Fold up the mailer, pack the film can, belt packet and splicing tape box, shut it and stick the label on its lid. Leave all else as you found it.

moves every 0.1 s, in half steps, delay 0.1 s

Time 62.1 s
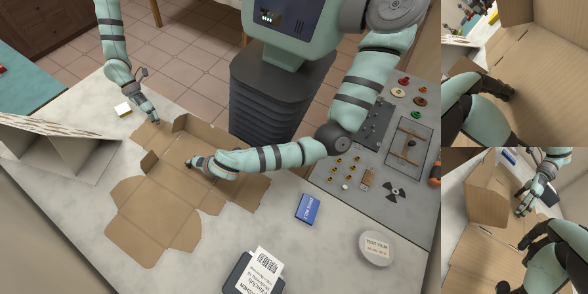C560 R431656368506599492561490422031t513510591i513569592m506536563e420557432 L475669322498600501588502453080t513507603i518411604m504412605e567619321

R544478474 Lm500502502
R536450480
R527434485
R524434482500498500500 Lm500501501
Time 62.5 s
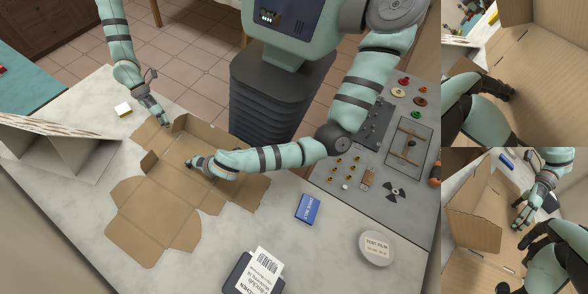C560 R441651362506599492561490422032t513509591i513569592m506536563e421553428 L475669322498600501588502453080t513507603i518411604m504412605e567619321

R529448458503492500500
R535464433506486503500
R540476423506484506500 Lm501501501
R545486426504482504500 L506504500t501499500m501500501
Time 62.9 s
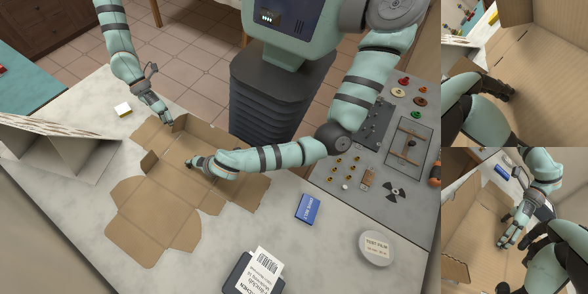C560 R447640353505600494566492425032t513509591i513569592m506536563e425543419 L475669322498600501588502453080t513506603i518411604m503412605e567619321

R546518444504484504500 L514470497m500500501
R547550466504488504500 L526434495499498496500t500501501
R546568481503490506500 L545422490501490501500t500503501m500499500
R541570491503492506500 L567434480503480506500t499504500m500499499
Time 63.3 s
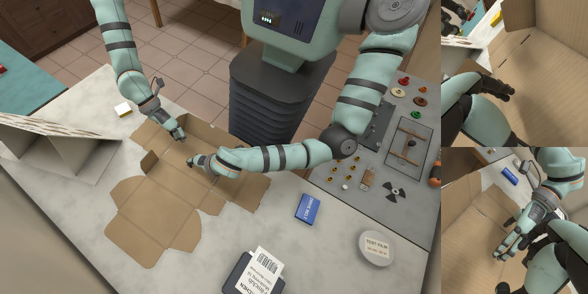C560 R457644341503600499574497433032t513509591i513569592m506536563e432546402 L478663321499600500588501453080t513506603i518411604m504412606e570617318

R527542499 L581446475503474509500t500503499
R510512502 L587454472504474510500
L587464469504476507500e598500498
L586476465504478507500
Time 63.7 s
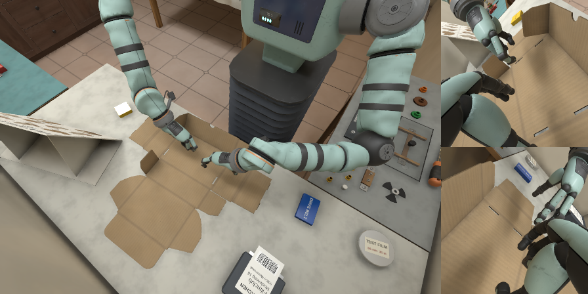C560 R462654339500600500577500436032t513509591i513569592m506536563e434553397 L494650315493600501595507470080t513510603i518411604m504411605e591616313

L584494458
L583510454
L582518452
L575518456
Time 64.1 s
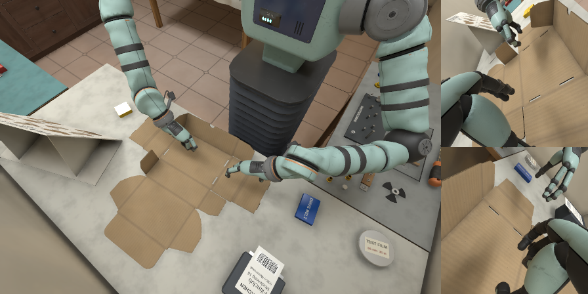C560 R462654339500600500577500436032t513509591i513569592m506536563e434553397 L513649306489599502597511479080t513510603i518411604m504411605e610614314

L546512473e529496511
L514502492
hold
R500498503
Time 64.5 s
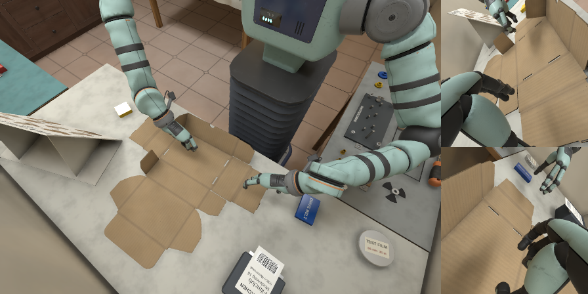C560 R462654339500600500577500436032t513509591i513569592m506536563e434553397 L523652299489599502597511479080t513510603i518411604m504411605e618612316

L500498503
hold
L501498504500498500500
hold
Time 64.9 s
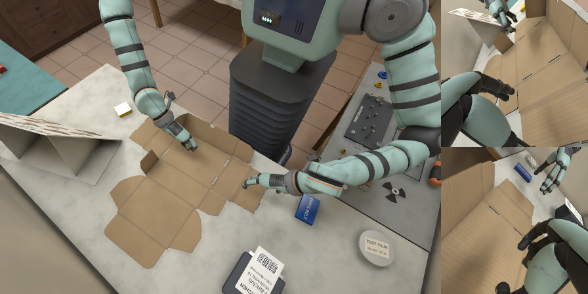C560 R462654339500600500577500436032t513509591i513569592m506536563e434553397 L523652300489599502597511479080t513510603i518411604m504411605e618612316

hold
hold
hold
L500498503
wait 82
R483472514500502500500 L463504519500506497500
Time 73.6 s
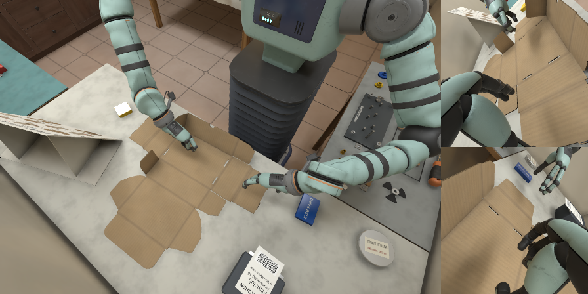C560 R462654339500600500577500436032t513509591i513569592m506536563e434553397 L523652300489599502597511480080t513510603i518411604m504411605e618613316

R460452527499504499500 L426512535499510496500
R437472541497508497500 L413512542497512494500
R420502552496510496500 L413512542497512494500
R413514553496510496500 L413514542497510494500
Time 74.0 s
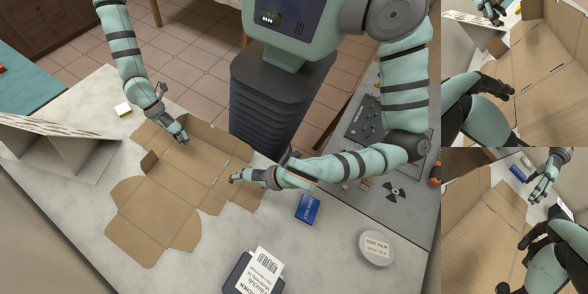C560 R454649344501600499574498433032t513509591i513569592m506536563e430549404 L510655306492600502596508474080t513510603i518411604m504411605e606615314

R413514553497510497500 L414514541497510494500e406514506
R414514555497512497500 L417512541499512496500
R415516553497512497500 L419512539497512497500
R415516553497510497500 L419516539497510497500
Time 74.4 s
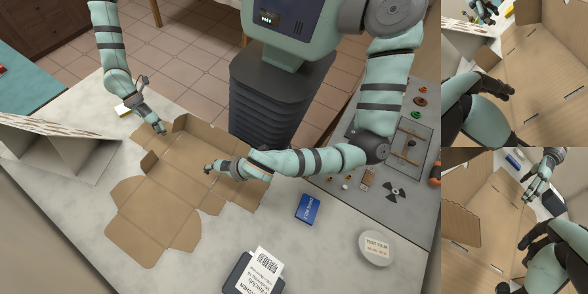C560 R437652354504600496569495428032t513509591i513569592m506536563e423554419 L493658313497600502594503466080t513510603i518411604m504411605e585618315

R417516552497510497500 L424520537499510496500
R430524545496510498500 L453530523
R445536536497508500500 L484540510
R467544520 L501538501499500501500
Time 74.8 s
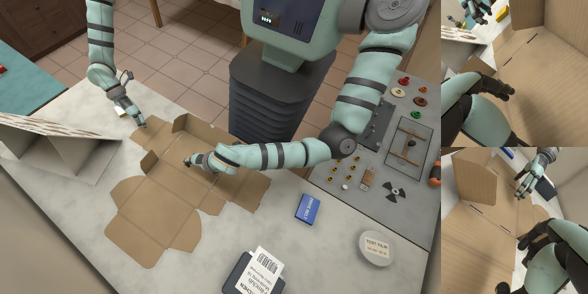C560 R416657367506600492562490422032t513509591i513569592m506536563e421561428 L475665321501600501591499459080t513510603i518411604m504411605e568617319

R486546511 L506530500
R496528504500500500500 L507518499
Lm499500501
R500500500 Lm500501502
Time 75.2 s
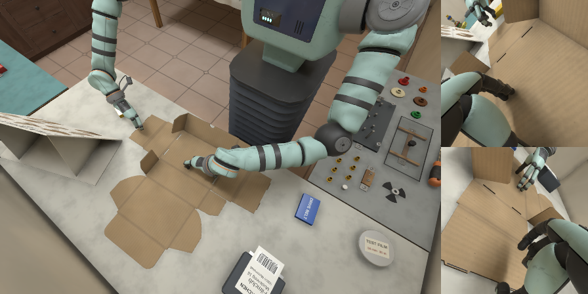C560 R411666370507599492561490422032t513509591i513569592m506536563e421570427 L475670322498600500591502459080t513510603i518411604m503410604e567619321

Lt500501500
hold
Lm500500503
hold
Lt499500500
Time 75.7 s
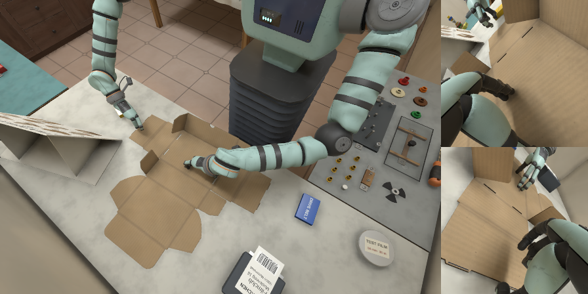C560 R411667370507599492561490422032t513509591i513569592m506536563e421571427 L475670322498600501591502459080t513511603i518411604m504410604e567619321

R500502497
R500514497
R503522497500502500500
R506526497 Lm499500501
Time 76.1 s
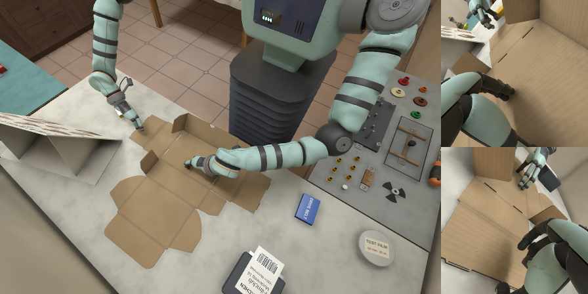C560 R411667370506599492561490422032t513509591i513569592m506536563e421572426 L475669322497600501591503459080t513510603i518411604m504410605e567619321

R504524499 Lt499500499
R501512499
R504502499
R509502495
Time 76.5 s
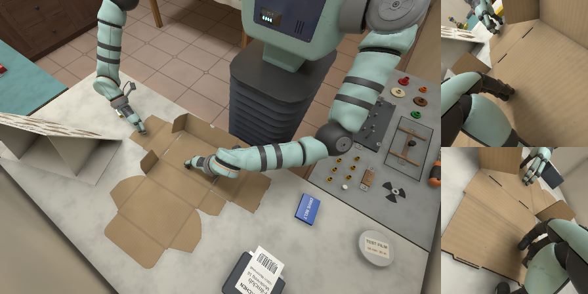C560 R412673369506599492560490421031t512509591i513569592m506536563e422576426 L475669322497600501591503459080t513510603i518411604m503410605e567619321

R511502492 L501514499t500499500
R513502490t501500500 Lt500497501
R511502492 Lt500496501
R509502495 Lt500495502m499501502
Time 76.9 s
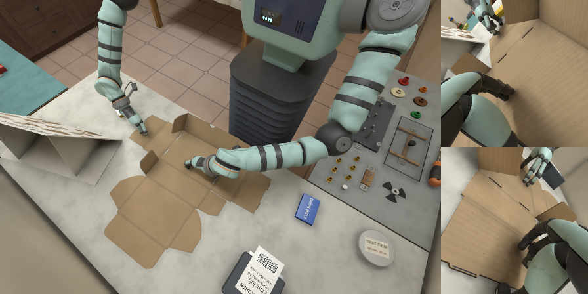C560 R414673368506600492560490421032t512509591i513569592m506536563e422576425 L475669322497600501591503459080t513510602i518411604m504410605e567619321

R506500497 Lt500495502
R506494497t502501500 Lt501494502
R506488497t503502500 Lt501494501
R506482497 Lt500495501
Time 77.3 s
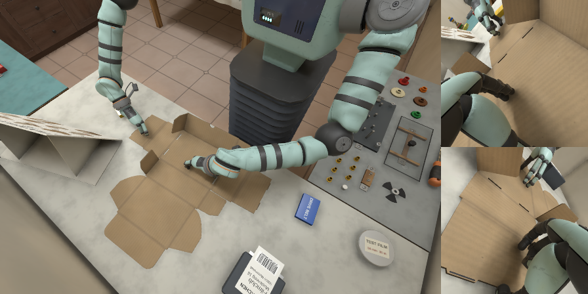C560 R415672368506600492561490421033t511508591i513569592m506536563e422575425 L475669322497600501591503458080t513509603i518411604m504410605e567619321

R506478497e499478501 Lt500496500
R509474495t503503499e499476501 Lt500498500m499500501
R513470493500502500500e497472503
R516464490t504504499
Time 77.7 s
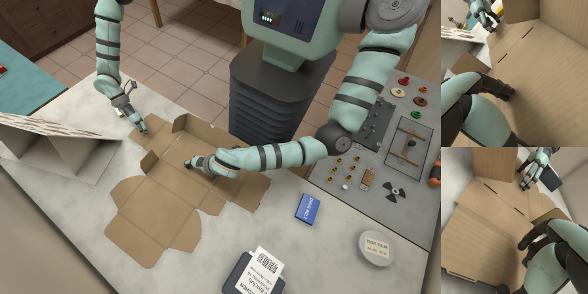C560 R415668368506600492561490421033t512507592i513569592m506536563e421571426 L475669322498600501591502458080t513507603i518411604m504411605e567619321

R519466488 Lt500498500m498499501
R516478490
Rt504504498
Rt504504498
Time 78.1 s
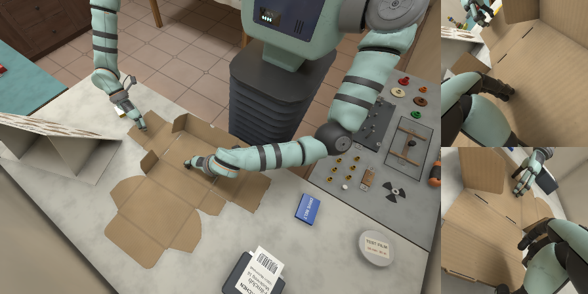C560 R417662366505600492560490421033t512508592i513569592m506536563e421565426 L475669322498600500591502458080t513508603i518411604m503411605e567619321

Rt504504498
hold
R510500496
R520486489t504503499 Lm499498501
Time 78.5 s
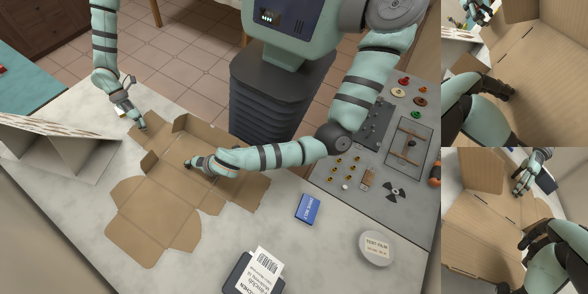C560 R417662366505600492560491421031t512509591i513569592m506536563e421565426 L475669322498600500591502458080t513508603i518411604m503411605e567619321

R532470481
R543470475
R549480470
R550494469
